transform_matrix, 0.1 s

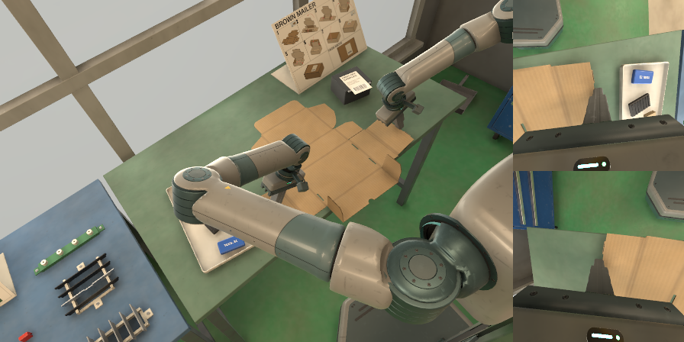R 552 -306 888, 2 -39 -92, -5 92 -39, 0. L 518 266 888, -3 39 -92, -6 92 39, 0. Base. Camera 21 477 1869, 55 -21 -81, -51 -85 -13
right matrix: -0.998 -0.055 0.022 0.552 -0.059 0.919 -0.389 -0.306 0.001 -0.390 -0.921 0.888; gripper: 0.000
left matrix: -0.998 -0.055 -0.025 0.518 -0.061 0.920 0.387 0.266 0.002 0.388 -0.922 0.888; gripper: 0.000
base: 0.000 0.000 0.000

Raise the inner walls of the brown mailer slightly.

right matrix: -0.998 -0.050 0.032 0.551 -0.059 0.859 -0.509 -0.288 -0.002 -0.510 -0.860 0.910
left matrix: -0.998 -0.054 -0.028 0.519 -0.060 0.856 0.513 0.248 -0.004 0.514 -0.858 0.910
